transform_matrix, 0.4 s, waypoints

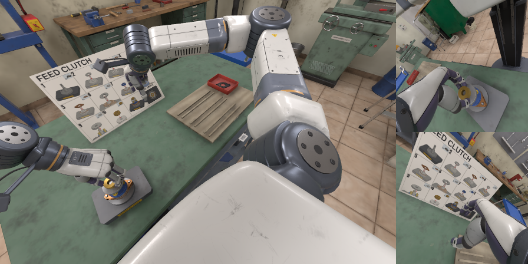R 578 -267 193, 0 0 -100, 98 -19 0, 69, tips 15 5 124, 24 89 126, 6 89 125, -10 40 66, -22 39 60. L 398 -7 115, 0 0 -100, 65 76 0, 29, tips 15 -23 124, 24 -66 125, 7 -67 125, -10 -43 56, -22 -42 51. Base. Camera 100 -56 549, 41 -47 -78, -75 -66 0
right matrix: 0.186 0.982 0.003 0.578 0.982 -0.186 -0.001 -0.267 0.000 0.003 -1.000 0.193; gripper: 0.069; thumb: 0.015 0.005 0.124; index: 0.024 0.089 0.126; middle: 0.006 0.089 0.125; ring: -0.010 0.040 0.066; little: -0.022 0.039 0.060
left matrix: -0.761 0.649 0.001 0.398 0.649 0.761 -0.001 -0.007 -0.001 -0.001 -1.000 0.115; gripper: 0.029; thumb: 0.015 -0.023 0.124; index: 0.024 -0.066 0.125; middle: 0.007 -0.067 0.125; ring: -0.010 -0.043 0.056; little: -0.022 -0.042 0.051
base: 0.000 0.000 0.000

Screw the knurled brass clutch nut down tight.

right matrix: 0.186 0.983 0.004 0.578 0.983 -0.186 0.001 -0.268 0.001 0.004 -1.000 0.193; thumb: 0.015 0.004 0.124; middle: 0.006 0.090 0.125; little: -0.021 0.039 0.059
left matrix: -0.634 0.774 0.000 0.399 0.774 0.634 0.003 -0.007 0.002 0.002 -1.000 0.115; gripper: 0.016; index: 0.023 -0.067 0.126; middle: 0.007 -0.069 0.125; little: -0.021 -0.041 0.051
